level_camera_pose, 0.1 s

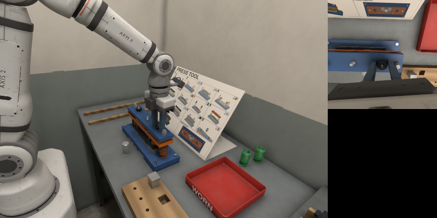R -5 348 575, 1 100 1, 62 0 -78, 33. Base. Camera 490, 2 44 90, 100 -4 0
R499587394501600501562500422033 B500500500

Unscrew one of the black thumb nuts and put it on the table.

R499587394501600501562500422000
